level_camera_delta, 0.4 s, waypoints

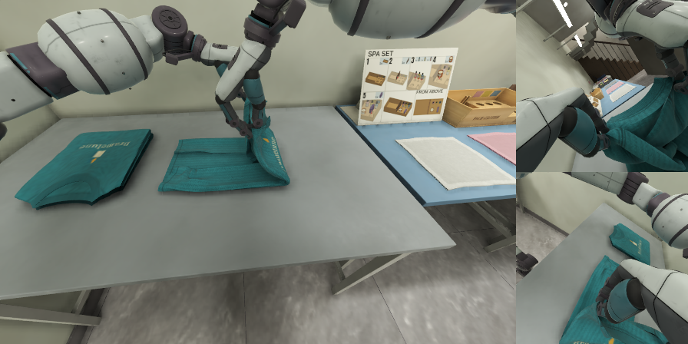R -13 223 363, 29 96 2, -96 29 -3, 0, tips 21 51 153, 29 69 155, 6 65 154. L -29 222 569, 43 90 4, -90 43 -4, 1, tips 21 -43 154, 30 -62 155, 6 -65 155. Base. Head 2 46. Camera 1223, 0 72 70, 100 0 0

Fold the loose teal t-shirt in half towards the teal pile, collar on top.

R408528497501500492500t503519493i500487495m501496498 L409528495500500489499t502479493i499515494m500506497 B500500500
